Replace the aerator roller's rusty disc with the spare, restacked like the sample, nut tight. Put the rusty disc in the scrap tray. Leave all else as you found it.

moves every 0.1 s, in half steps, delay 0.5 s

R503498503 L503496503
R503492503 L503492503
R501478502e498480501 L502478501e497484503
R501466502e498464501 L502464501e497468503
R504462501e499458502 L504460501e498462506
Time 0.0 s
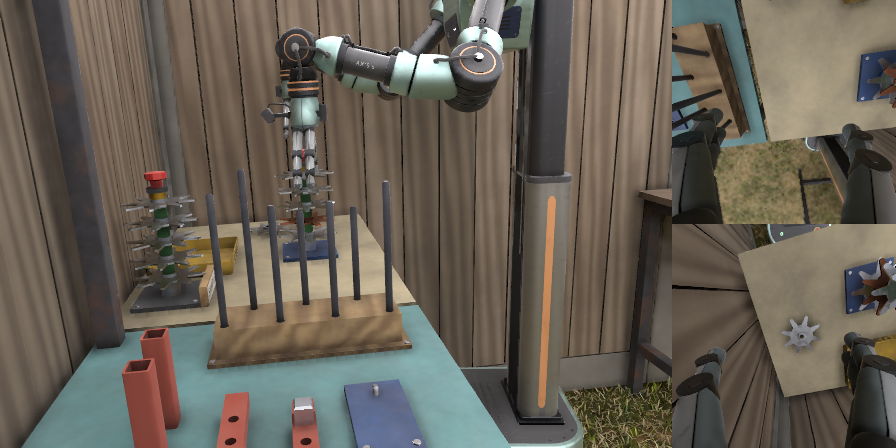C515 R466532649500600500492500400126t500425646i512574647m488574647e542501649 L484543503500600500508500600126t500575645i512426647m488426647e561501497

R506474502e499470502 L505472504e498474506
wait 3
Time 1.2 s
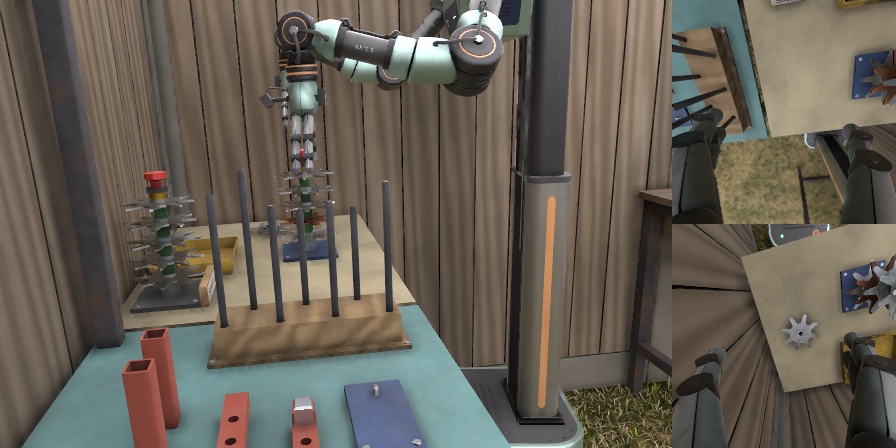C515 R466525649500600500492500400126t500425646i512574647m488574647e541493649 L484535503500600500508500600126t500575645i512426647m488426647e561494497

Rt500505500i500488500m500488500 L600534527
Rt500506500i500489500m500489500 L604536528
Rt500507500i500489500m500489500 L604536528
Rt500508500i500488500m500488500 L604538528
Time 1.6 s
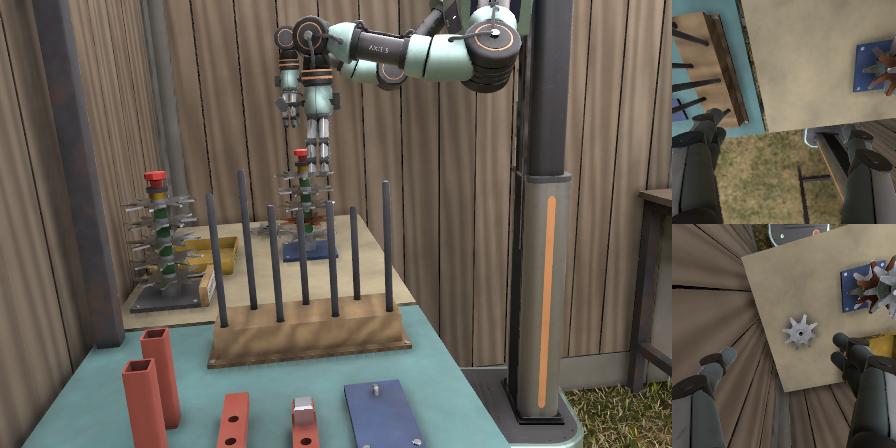C515 R466525649500600500492500400104t500439646i512560647m488560647e541494650 L492538506500600500508500600126t500575645i512426647m488426647e568493493

Rt500509500i500488500m500488500 L605538526
Rt500509500i500495500m500495500 L605536526
Rt500509500i500495500m500495500 L601532525
Rt500509500 L589530522
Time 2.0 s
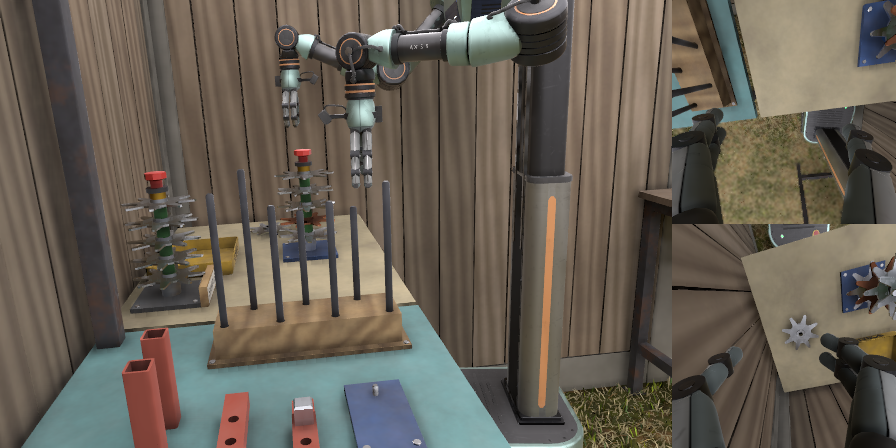C515 R466525649500600500492500400086t500444646i512548647m488548647e541493650 L510545510500600500508500600126t500575645i512426647m488426647e585482482

Rt500502500i500499500m500499500 L576526518
Rt500508499i500491499m500491499 L555518512
Rt500505500i500499500m500499500 L537510509
Rt500508499i500494499m500494499 L517504505
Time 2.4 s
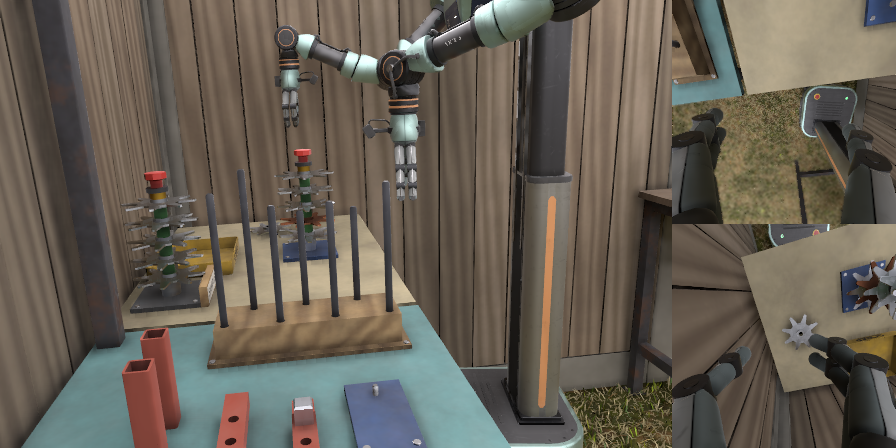C515 R466525649500600500492500400063t500455646i512536647m488536647e541493650 L535555516500600500508500600126t500575645i512426647m488426647e593466473

Rt500502500i500503500m500503500 L506500502
hold
hold
hold
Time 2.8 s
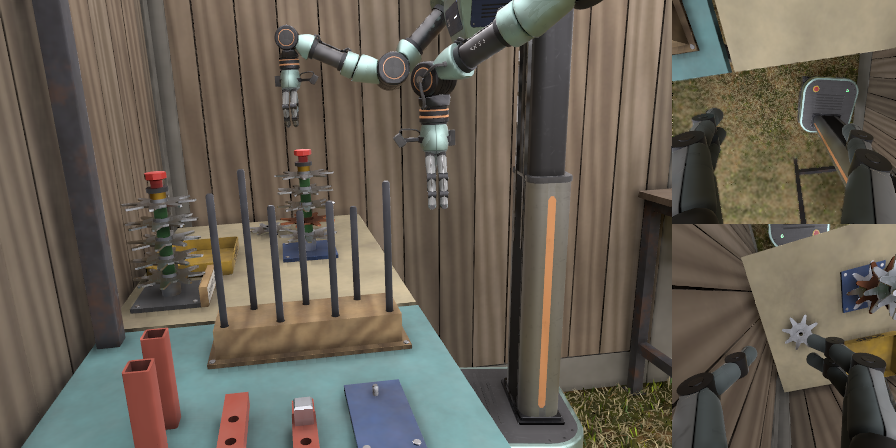C515 R466525649500600500492500400051t500463646i512531647m488531647e541493650 L549560520500600500508500600126t500575645i512426647m488426647e599461472

hold
R505498504 L504496501
L505496504
R503498503
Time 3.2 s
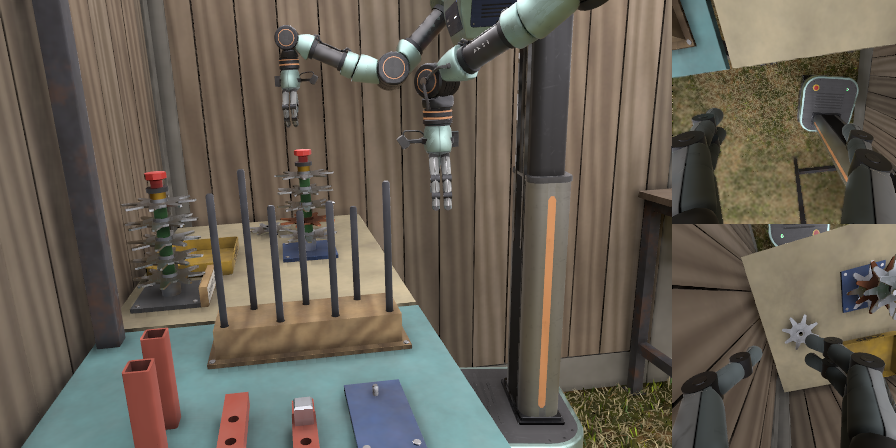C515 R466525649500600500492500400048t500467645i512532646m488532646e541493650 L550560520500600500508500600126t500575645i512426647m488426647e600462473

hold
hold
L502498501 B501504503
B504515511
B507531522
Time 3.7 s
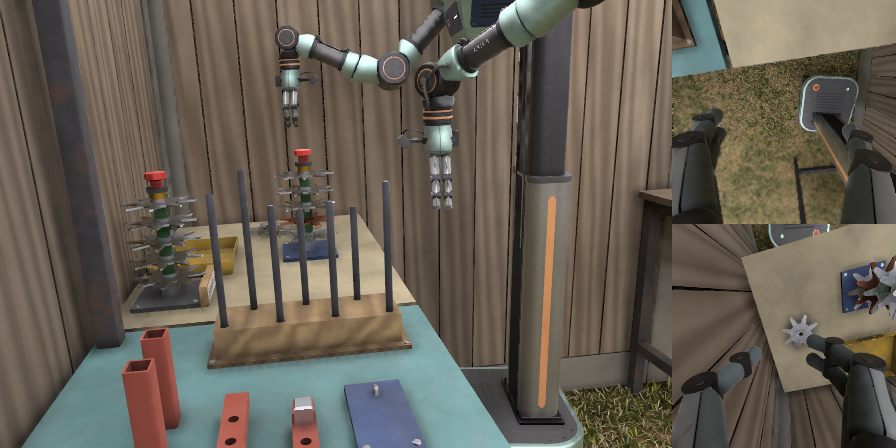C515 R466525649500600500492500400049t500467645i512533646m488533646e541494650 L550560520500600500508500600126t500575645i512426647m488426647e600461473

B510545531
B511553537
R500496481 B512553537
B510548534
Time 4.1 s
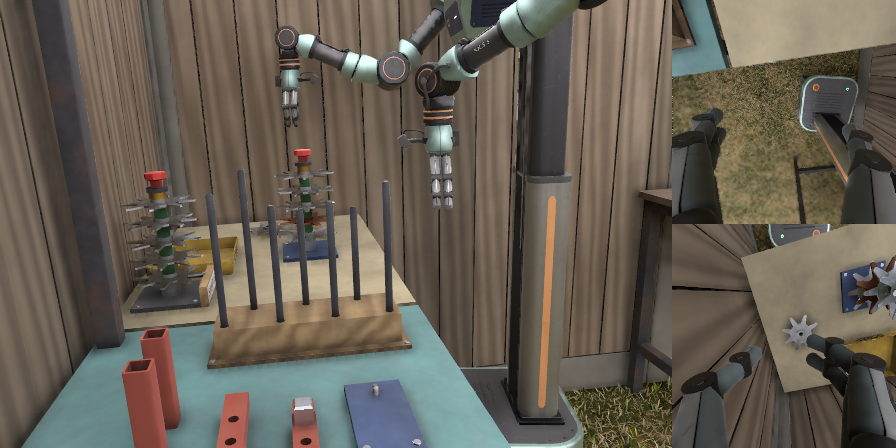C515 R466525649500600500492500400049t500467645i512533646m488533646e541494649 L550560520500600500508500600126t500575645i512426647m488426647e600462472

B508535525
B504519515
hold
L501492516
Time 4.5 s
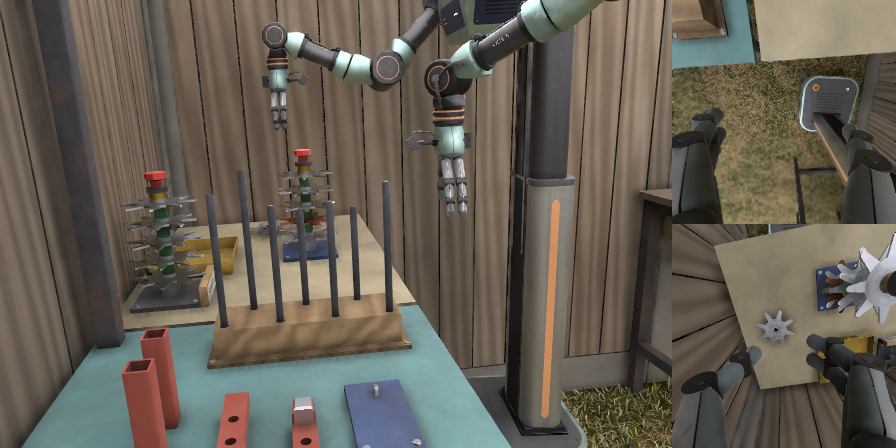C515 R458525621500600500500500400049t500466645i512533646m488533646e533493627 L553560499500600500500500600126t500575645i512426647m488426647e606461456

hold
hold
hold
hold
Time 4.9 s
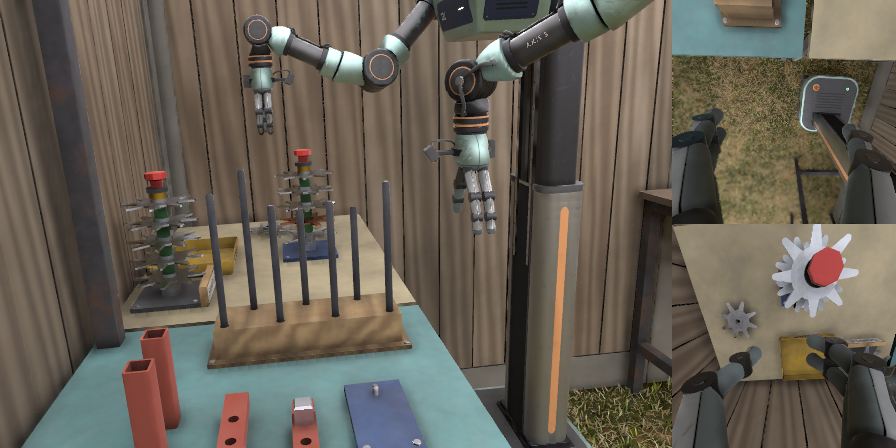C515 R453525591500600501508501400049t500466645i512533646m488533646e527494606 L557561477500600501492499600126t500575645i512426647m488426647e614462440

hold
hold
hold
hold
